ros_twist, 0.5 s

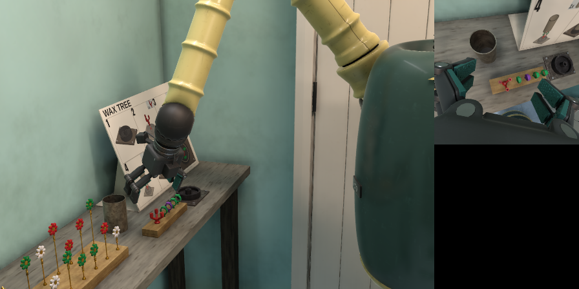R 658 -210 112, 33 -37 -87, -76 -65 -1, 112. Camera 461 1006 608, 2 -95 -30, -100 -2 -2

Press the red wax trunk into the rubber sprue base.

twist: {linear: {x: -0.008, y: -0.001, z: -0.069}, angular: {x: 0.00, y: 0.00, z: 0.00}}
gripper: {position: 0.042}
